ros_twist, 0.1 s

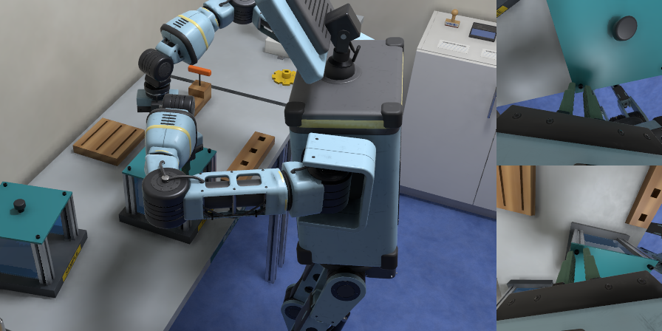R 494 -132 202, 0 0 -100, -97 -24 0, 17. L 380 60 206, 0 0 -100, -63 -78 0, 17. Base. Camera -10 1374 1325, 13 -77 -62, -98 -19 3

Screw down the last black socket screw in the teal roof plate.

right_twist: {linear: {x: -0.057, y: -0.019, z: 0.003}, angular: {x: 0.01, y: -0.01, z: 2.01}}
right_gripper: {position: 0.017}
left_twist: {linear: {x: 0.056, y: 0.020, z: 0.002}, angular: {x: 0.02, y: 0.04, z: 2.05}}
left_gripper: {position: 0.017}
cmd_vel: {linear: {x: 0.000, y: 0.000}, angular: {z: 0.00}}
